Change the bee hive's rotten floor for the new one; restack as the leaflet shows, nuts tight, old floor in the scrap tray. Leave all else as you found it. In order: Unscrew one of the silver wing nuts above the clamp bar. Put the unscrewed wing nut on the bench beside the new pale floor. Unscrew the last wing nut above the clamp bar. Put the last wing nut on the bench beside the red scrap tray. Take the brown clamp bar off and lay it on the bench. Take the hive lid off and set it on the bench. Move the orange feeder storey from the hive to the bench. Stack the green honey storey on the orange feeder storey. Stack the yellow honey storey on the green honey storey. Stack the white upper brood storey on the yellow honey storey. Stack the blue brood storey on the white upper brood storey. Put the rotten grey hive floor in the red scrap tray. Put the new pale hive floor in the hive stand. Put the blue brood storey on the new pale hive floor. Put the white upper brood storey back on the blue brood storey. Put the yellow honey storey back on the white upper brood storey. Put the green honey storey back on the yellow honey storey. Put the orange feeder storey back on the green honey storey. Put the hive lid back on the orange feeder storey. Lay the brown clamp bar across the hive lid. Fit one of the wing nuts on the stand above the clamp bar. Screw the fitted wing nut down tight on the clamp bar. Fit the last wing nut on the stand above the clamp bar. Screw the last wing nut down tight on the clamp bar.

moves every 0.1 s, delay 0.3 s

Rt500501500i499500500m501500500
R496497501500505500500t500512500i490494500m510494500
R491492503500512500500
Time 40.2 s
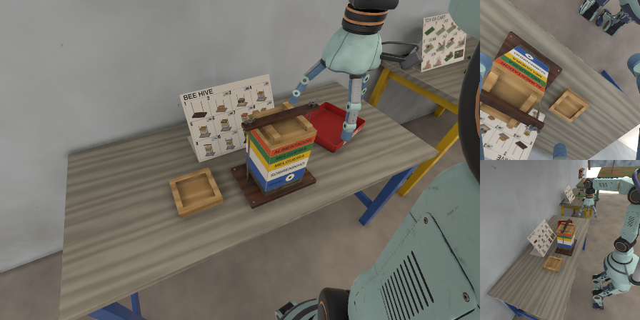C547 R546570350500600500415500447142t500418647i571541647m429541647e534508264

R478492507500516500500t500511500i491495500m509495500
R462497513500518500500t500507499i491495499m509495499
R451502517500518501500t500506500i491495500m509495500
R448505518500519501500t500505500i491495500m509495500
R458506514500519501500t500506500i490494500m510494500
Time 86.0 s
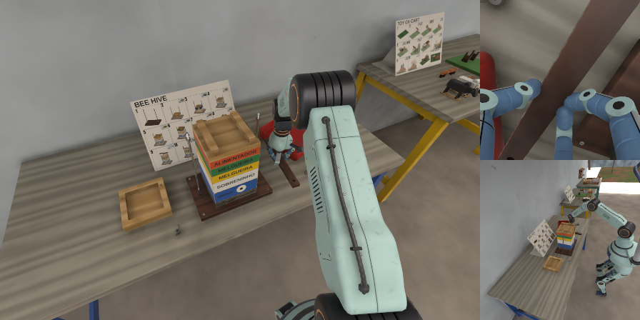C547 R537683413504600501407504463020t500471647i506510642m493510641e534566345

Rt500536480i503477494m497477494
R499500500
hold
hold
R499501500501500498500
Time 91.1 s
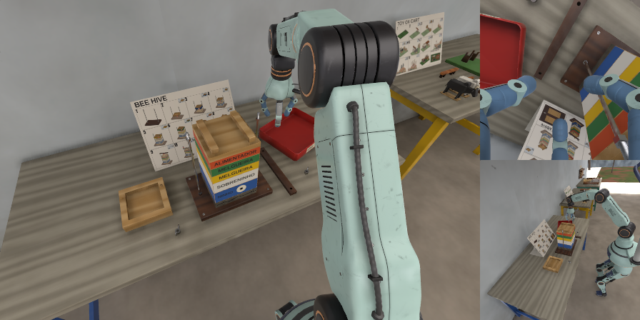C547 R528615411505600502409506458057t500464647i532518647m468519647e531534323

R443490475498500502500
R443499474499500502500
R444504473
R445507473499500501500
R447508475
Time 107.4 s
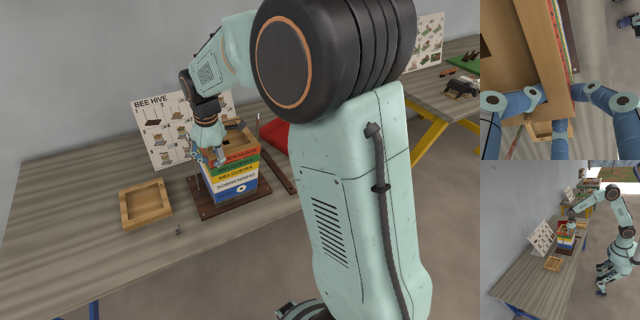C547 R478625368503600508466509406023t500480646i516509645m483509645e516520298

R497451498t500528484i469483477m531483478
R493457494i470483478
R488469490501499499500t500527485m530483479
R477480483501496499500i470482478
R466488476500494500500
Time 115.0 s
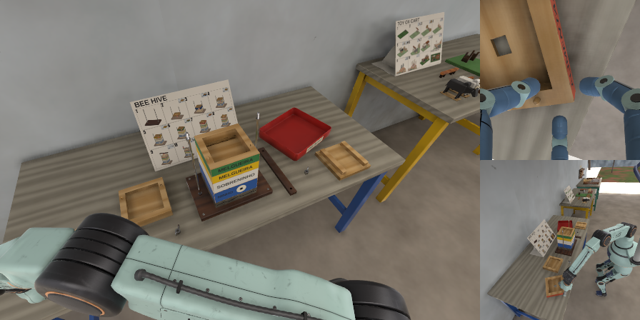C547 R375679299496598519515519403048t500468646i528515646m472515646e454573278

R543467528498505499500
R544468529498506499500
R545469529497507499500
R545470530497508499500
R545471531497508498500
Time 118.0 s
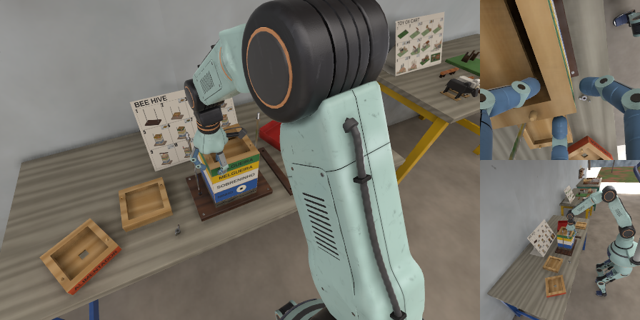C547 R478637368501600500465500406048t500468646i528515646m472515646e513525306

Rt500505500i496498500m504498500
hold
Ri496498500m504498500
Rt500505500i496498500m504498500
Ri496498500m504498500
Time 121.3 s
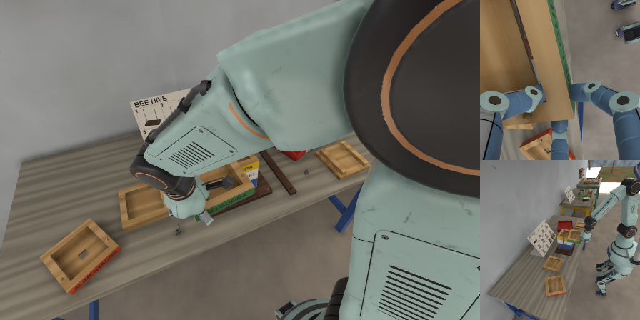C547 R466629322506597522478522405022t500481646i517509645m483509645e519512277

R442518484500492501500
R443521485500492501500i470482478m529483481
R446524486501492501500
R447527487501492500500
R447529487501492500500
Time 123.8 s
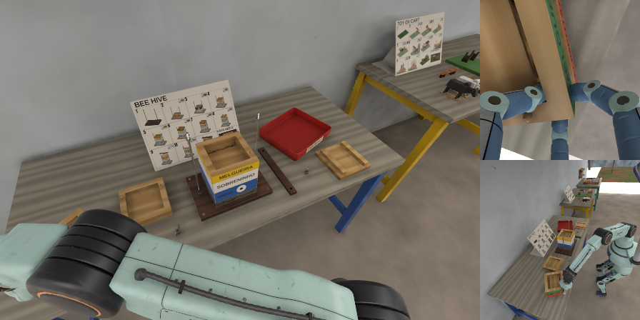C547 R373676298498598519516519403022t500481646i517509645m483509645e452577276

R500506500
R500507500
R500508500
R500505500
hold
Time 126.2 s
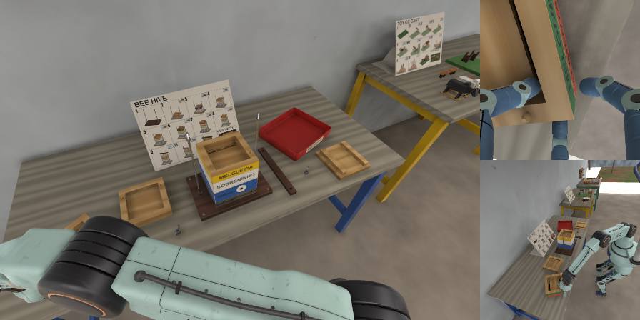C547 R373682298497598518515518403047t500469647i527516646m473516647e452580277

R517466511499502500500
R530466520499503500500
R542467527499504499500
R547470530498505499500
R549473532497506499500
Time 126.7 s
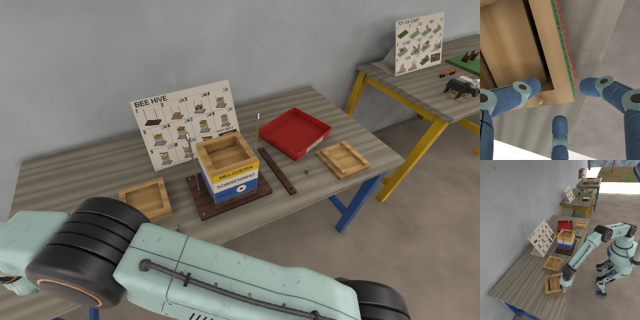C547 R378666302497598517513517402047t500469647i527516646m473516647e459562280

R550476533497507499500
R551478533497508499500
R551479534497509499500
R550480534497510499500
R550481534497510499500
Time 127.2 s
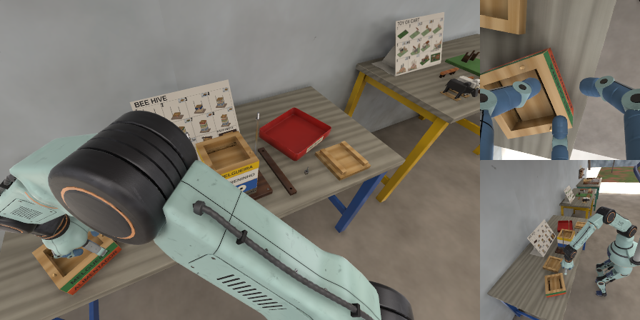C547 R404651318498599514503514401047t500469647i527516646m473516647e477540288

R550481535497509499500
R550480535497508499500
R550481535497508499500
R550482535497508499500
R550485536497508500500
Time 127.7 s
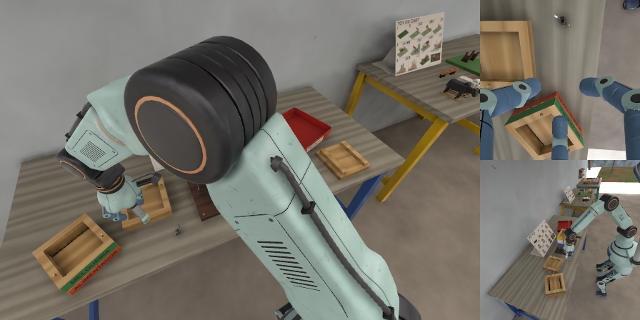C547 R432640336500600508486508401047t500469647i527516646m473516647e495528295

R551490537498507500500
R550495538498507500500
R548500537498506500500
R542504532499505499500
R532507525500504499500
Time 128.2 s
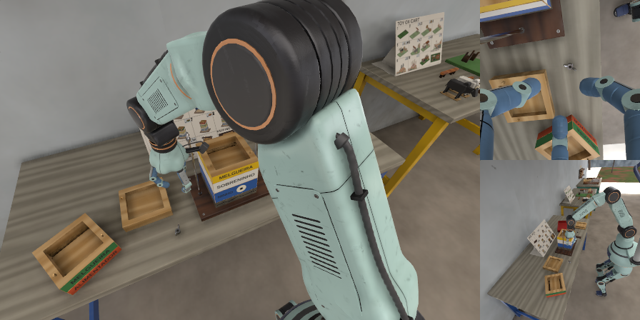C547 R459633355500600502472502404047t500469647i527516646m473516647e509523299

R520507515
R508504506
hold
R499500500500500500500
R500500500
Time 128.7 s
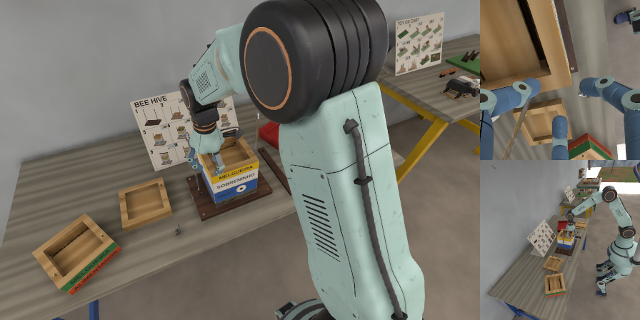C547 R477635368500600500465500406047t500469647i527516646m473516647e514525305

hold
R501506499
R503517499
R503525500499499500500
R501526500
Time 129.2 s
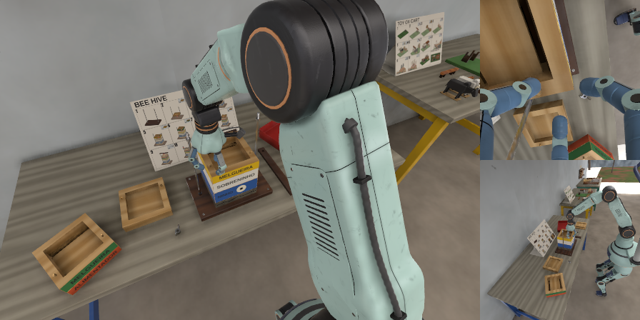C547 R477635368500600501465501406047t500469647i527516646m473516647e513525305

R500519500
R500509499
hold
hold
hold
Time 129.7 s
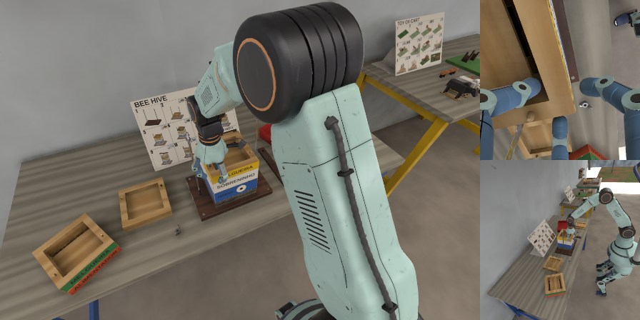C547 R478646368500600499466500406047t500469647i527516646m473516647e511529309

Rt500506499i496498500m504498500
hold
Rt500506500i496498500m504498500
Rt500504500i496498500m504498500
Rt500504500i496498500m504498500
Rt500505500i496498500m504498500
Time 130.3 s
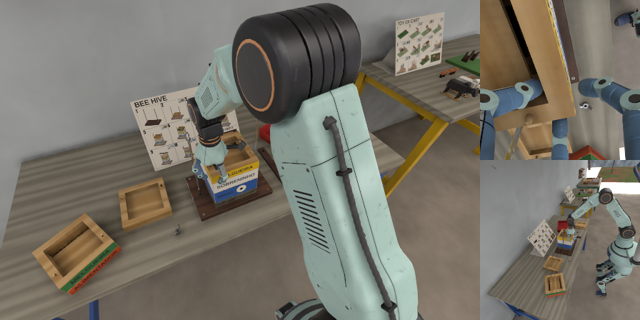C547 R478646368500600500466500406039t500474646i525514646m476514647e511528309

Rt500505500i496497500m504497500
Rt500499500i496497500m504497500
R500500500i496497500m504497500
Ri499499500m501500500
Rt500513495i488493493m513493493
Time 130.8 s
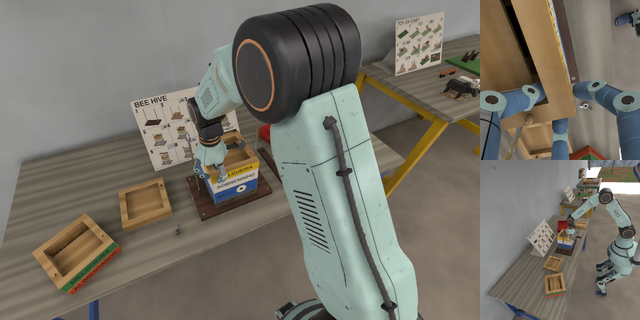C547 R478646368500600500466500406028t500479647i519511646m481511647e511528309

Rt500524489i475486484m525486483
Rt500530484i467481475m533481474
hold
Rt500526485i469481476
hold
R500494499504500499500
R499484497512500496500
R500478492514500495500
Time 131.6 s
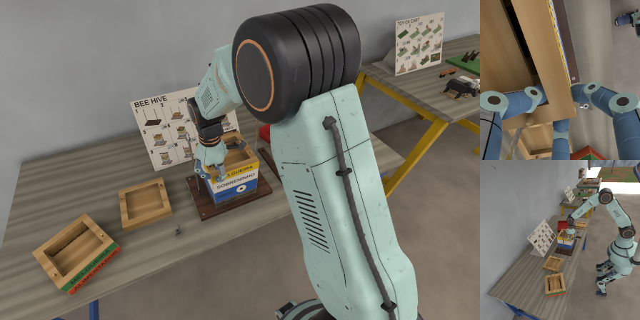C547 R478646368500600500466500406022t500481646i516510645m484510645e511529309

R503479486510500496500t500527484i470482478m530482478
R509484476506500497500
R516490462
R518494449
R514497443500499500500
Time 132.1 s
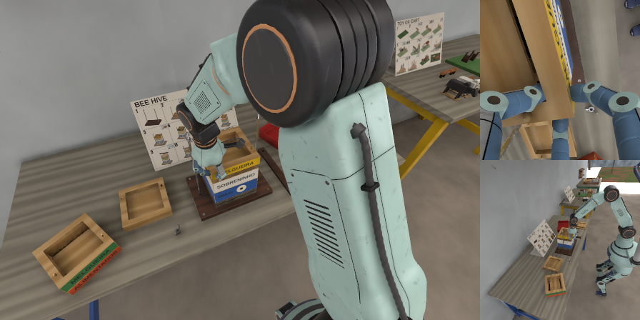C547 R479638364506599516466517407021t500480646i516509645m485509644e515520297

R501500443500496500500
R482502447500494499500t500528483i470483478
R465503454500492499500
R453503463500491500500
R446504470499490500500
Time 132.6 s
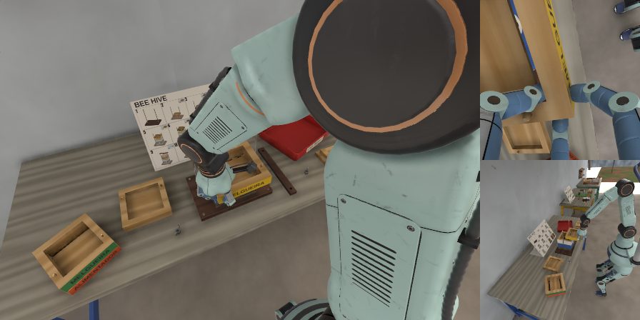C547 R483636336506598518470519407021t500480646i516509645m485509645e522512281

R442506474499490500500
R441508477500491500500
R440510479500492501500t500529482m529482479
R440512482500493501500
R440514484500493501500
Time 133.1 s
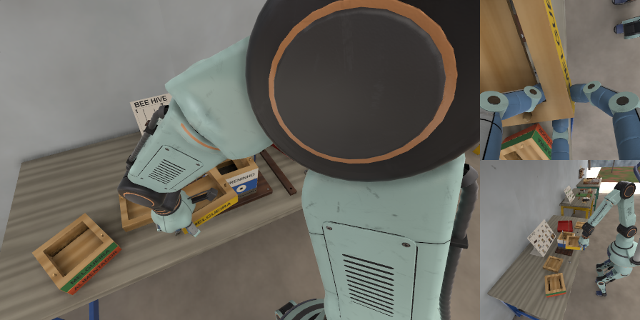C547 R457639318504598518486519403021t500480646i516509645m485509644e508517282

R440516486501493501500
R439517487501493501500
R440517487500494501500
R440517487500494501500
R441518488501494501500
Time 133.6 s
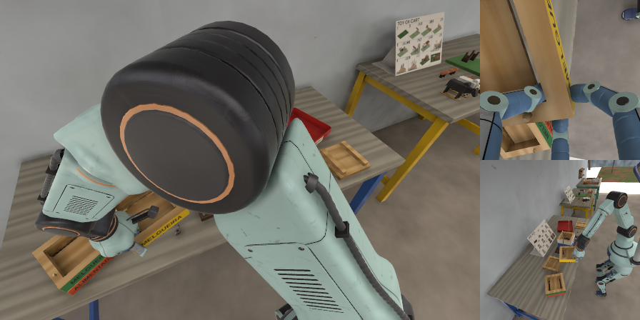C547 R425647310501598519499519402021t500480646i516509645m485509645e486530282

R440519487501495501500
R442519486501495501500
R444520486501495501500
R452519488501495501500
R464518491501496501500i470483479m529482480
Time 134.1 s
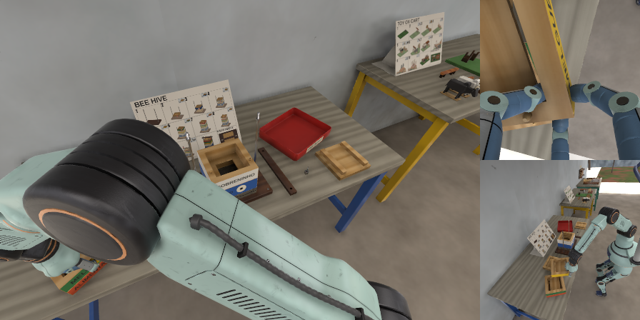C547 R393656303500598518509518402021t500480646i516509645m484509645e464552279

R478513495
R491506498
R498501499
hold
hold
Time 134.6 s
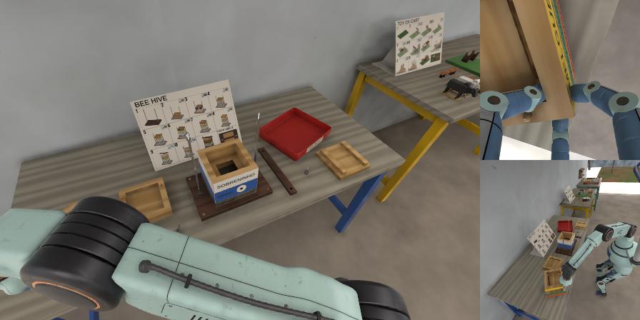C547 R374665298499598518515518403021t500480646i516509645m484509645e455571276

R498505500500500501500
R497510500499500501500t500530481i471483479
R498511500
R500508500
R500506500
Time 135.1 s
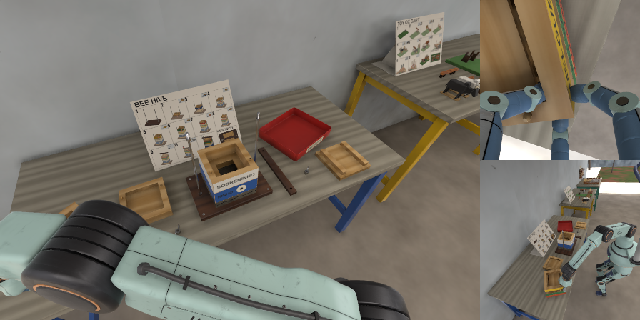C547 R373667298497598517515517403021t500480646i515509645m484509645e454572276

R500506500
R500507500
R500508500
hold
R499505501
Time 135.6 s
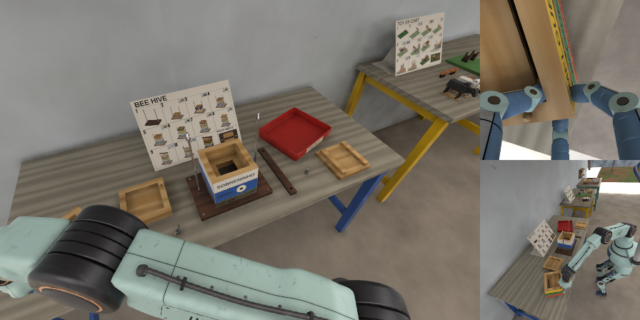C547 R373671298497599516515517403021t500480646i516510645m484509645e453575277

hold
hold
R500499500
hold
hold
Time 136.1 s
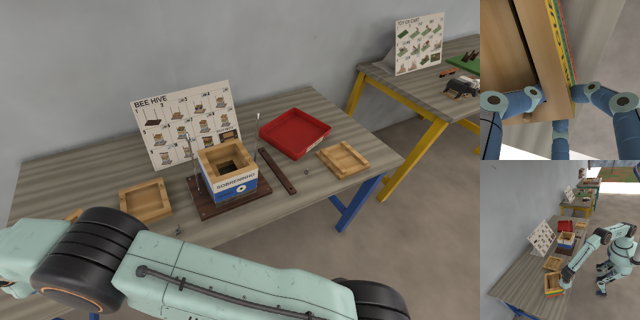C547 R372673298497599516515516403021t500481646i515510645m484510645e453576277

hold
R500499500
hold
Rt500530480i472482480m529482480
hold
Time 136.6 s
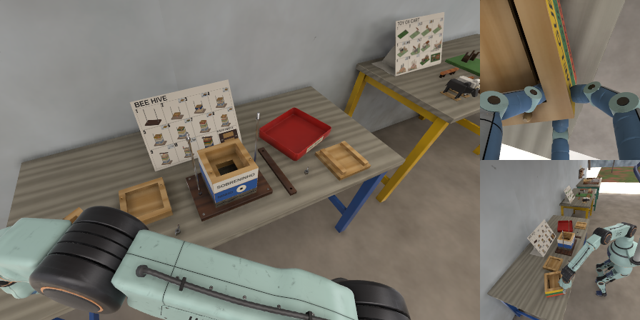C547 R373673298497599516515516403021t500481646i515510645m484510645e453575277

R500500500500500500500t500522488i479487488m521487488
R500502500t500507497i493496497m507496497
R500503500t500499500i501501500m499500500
Rt500497500i503502500m497502500
Rt500495499i505502500m495503500
Rt500490500i511505501m490505501
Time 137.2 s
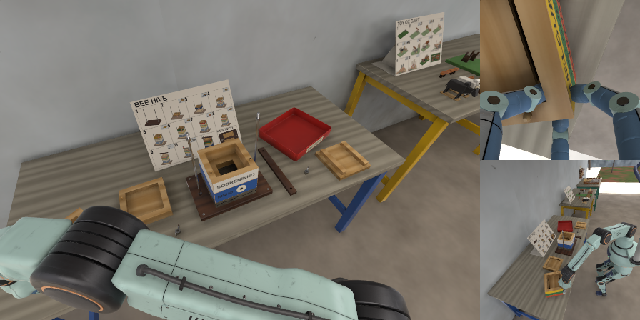C547 R373673298497599516515516402023t500479646i516510645m484510645e453576277

Rt500489500m491505501
Rt500494500i507503501
Rt500499500
Rm499500500
hold
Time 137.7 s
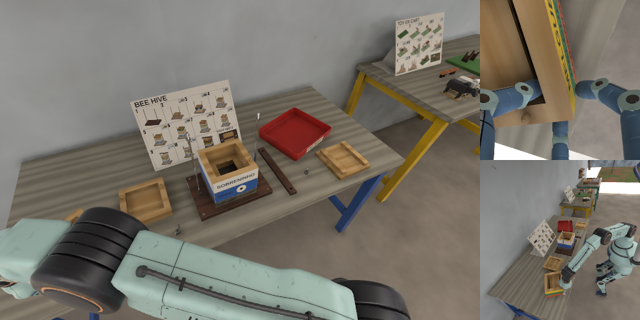C547 R373673298497599516515516403045t500468646i526515646m474515646e453576277

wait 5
R499497500
R500487500
R501477501
R505472503500501500500
R511470507
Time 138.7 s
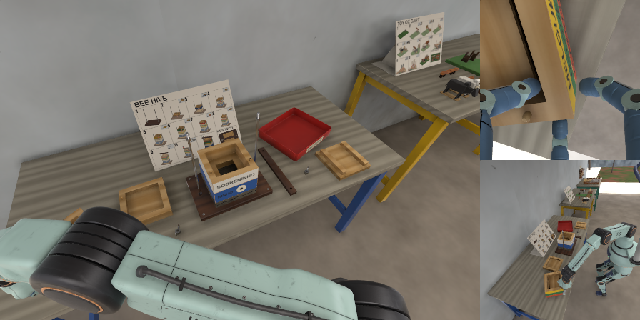C547 R373671298497599516515517403047t500468646i527515646m473516646e454574277

R525471516499502499500
R539474524499504499500
R547478529498505500500
R550482531498505499500
R551485533498506499500
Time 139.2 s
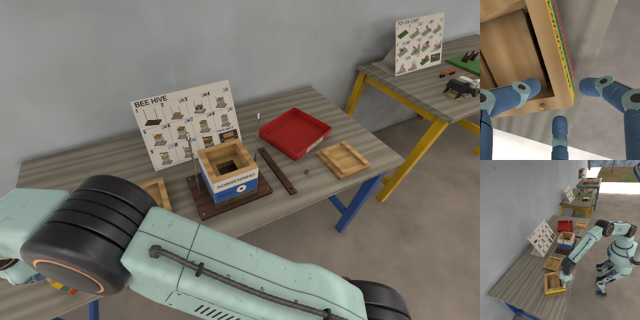C547 R383656304498599516511516402047t500468646i527515646m473516646e462557280

R551486533498508499500
R551488534497509499500
R551489535497509499500
R552490535497509499500
R552491534497510499500
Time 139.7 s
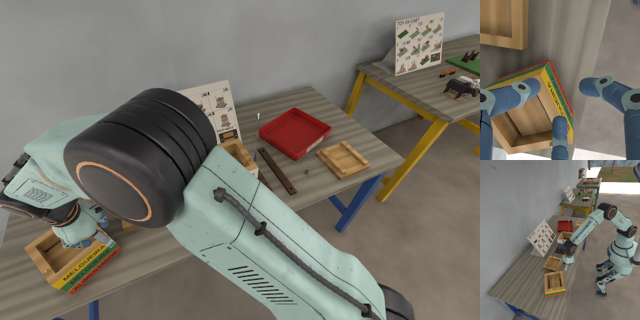C547 R411647322499599512499512401047t500468646i527515646m473516646e480538289

R551492534497510499500
R551492534497509500500
R551493535497508500500
R550495536498508500500
R549499537498507499500
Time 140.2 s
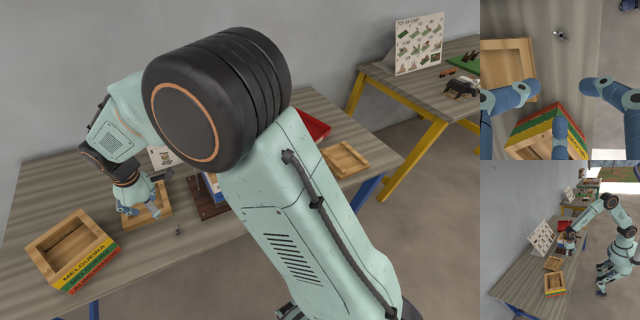C547 R439642340500600506481506402047t500468646i527515646m473516646e497528296

R549501538498506499500
R547504537499506500500
R543506535499505500500
R534508527499503500500
R523508519500502499500
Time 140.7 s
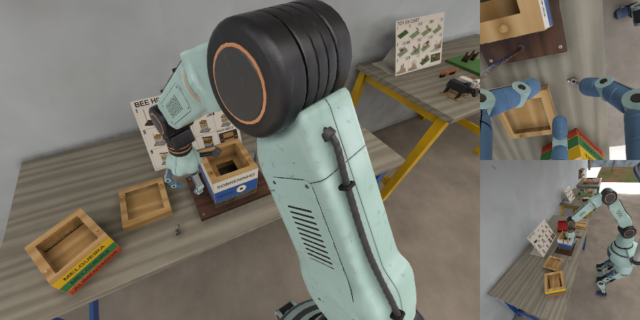C547 R466642360500600501468501405047t500468646i527515646m473516646e508526304

R511505509
R503502503
R500500500
hold
R500502500
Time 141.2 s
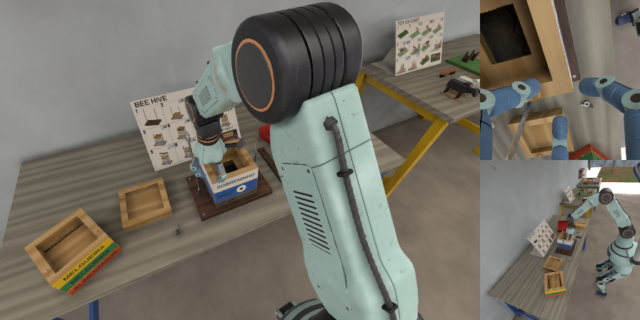C547 R477645369501600500465501406047t500468646i527515646m473516646e511528309

R502513499500500501500
R503523499
R502525500
R500522500
R500513499
R500504500
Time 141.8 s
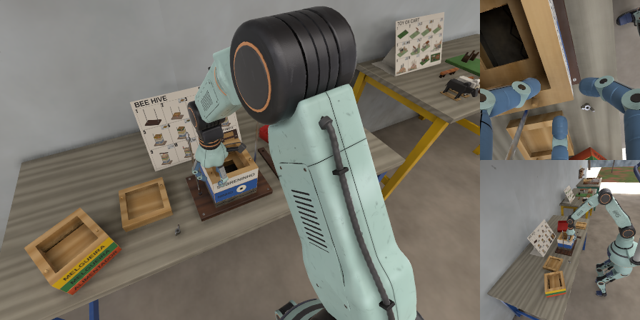C547 R478652368500600500465500406047t500468646i527515646m473516646e510531312

hold
R500500500
Rt500504500i496498500m504498500
hold
Rt500504500
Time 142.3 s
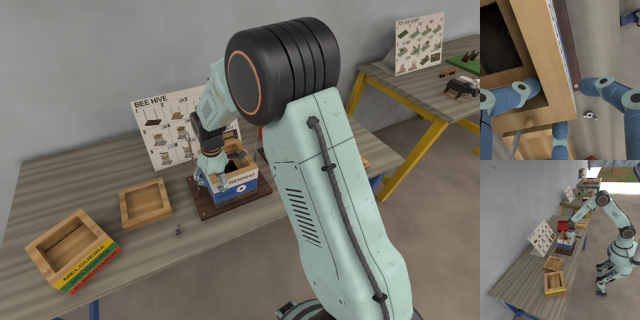C547 R478656368500600500465500406047t500469646i527515646m473516646e509533314

Rt500504500i497498500m504498500
Rt500504500i497498500m504498500
Rt500504500i497498500
Rt500504500i497498500m504498500
Rt500504500i496498500m504498500
Rt500504500m504498500
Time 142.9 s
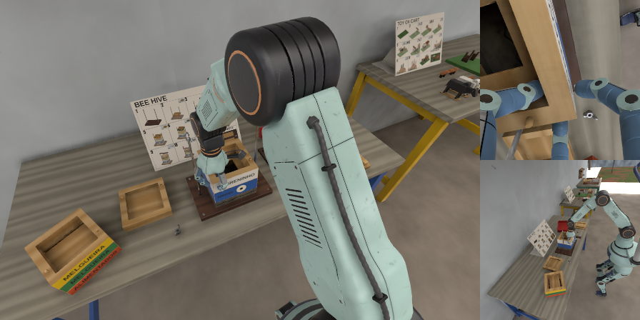C547 R478656368500600501465500406034t500475646i522512646m478513646e509533314

Rt500499500i496498500m504498500
Rt500501500i499500500m501499500
Rt500512495i486492493m514491492
Rt500523488i474485483m526484482
Rt500528483i468481475m533481474
Rt500526484i469482476m531481475
Ri470482477m531481476
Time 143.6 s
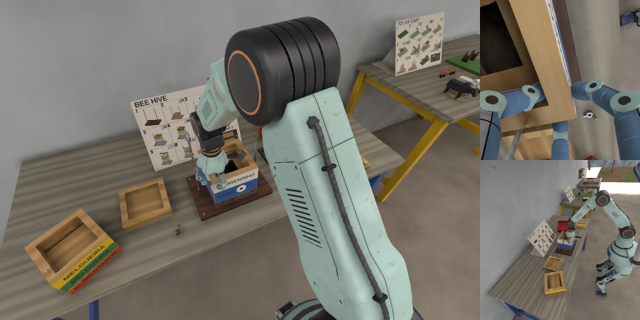C547 R478656368500600500465500406024t500480646i517510646m483510646e509533314

R500497499501500499500m530481477
R500489498509500496500t500525486
R499480495515500495500
R501478488514500496500
R506482481509500497500t500527483i471484479m529483479
R514487470
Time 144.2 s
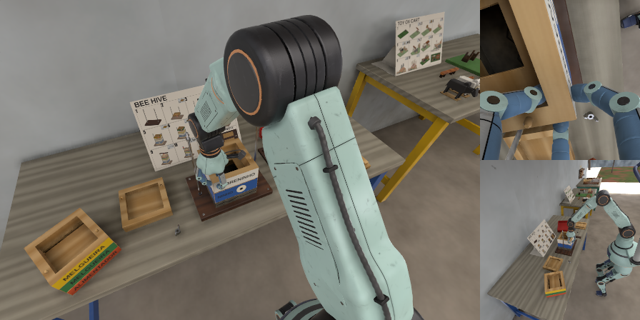C548 R478654368503600509465509407022t500480646i516509644m484509645e509529308

R518493458
R515498450
R507500448501499499500
R488501450501498499500t500528483i472483480
R470501455500497499500
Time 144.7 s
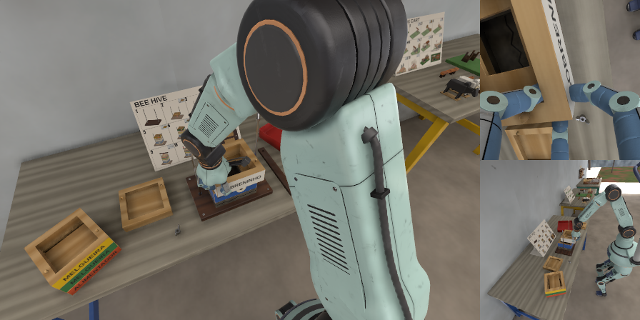C547 R484647352506598519466520408022t500479646i516508644m485509644e515518294

R456501462500496499500
R449500468500496500500m528482480
R445500472500495500500
R444500475500494500500
R443500477501493500500
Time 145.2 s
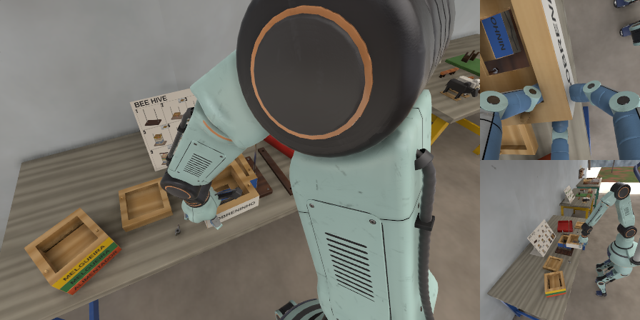C547 R471648328506598520471521407022t500479647i516508644m485509644e510517286

R442500477501491500500
R442500479500487501500
R442500481500485501500
R441500483501485501500
R440501484501487500500
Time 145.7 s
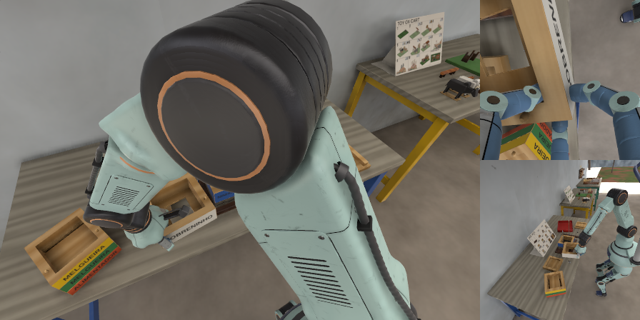C547 R440648315504598520484520403022t500479647i516508644m484509644e494525284

R441501486501491500500t500529482i473483481m527482481
R441501486501493501500
R440501486501495501500
R441502486502496501500
R443503486502496501500
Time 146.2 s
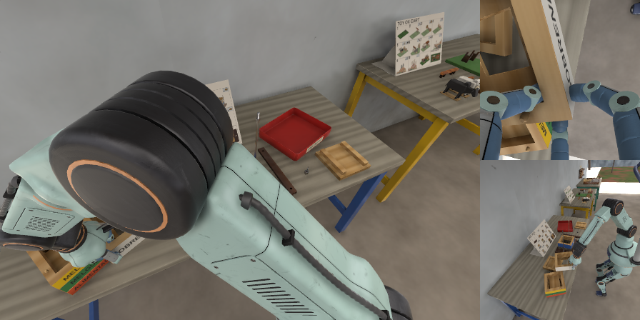C547 R408649306500598519506519402022t500479647i516508644m484509644e476538281

R447503487501496502500
R458505491
R471505494501499501500
R485503497
hold
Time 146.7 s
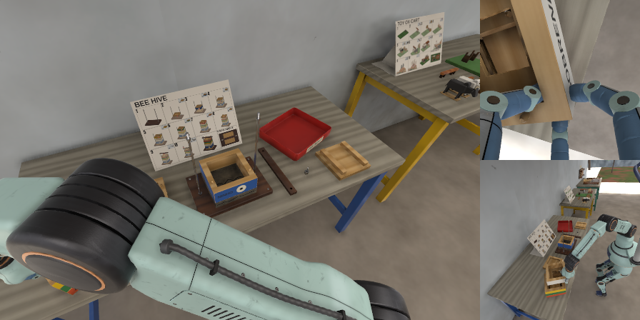C547 R378651299498598519513519403022t500479647i516508644m485509644e459560276

hold
R500498501502500501500t500529481i474482481m526481481
R500499500
R500500499503500501500
R500504499504500501500
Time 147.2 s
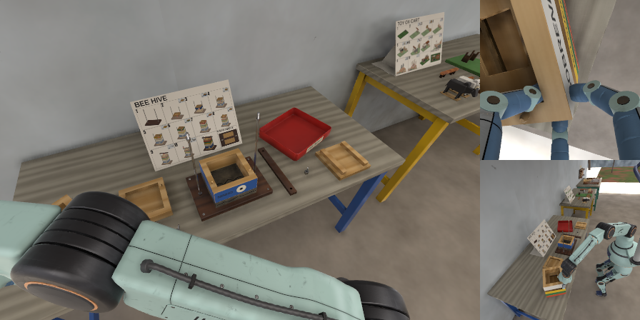C547 R372653298497598519514519403022t500479647i516508644m485509644e457565275

R500508498504500502500
R500509499
R500508500
R500507500502501500500
R500506500
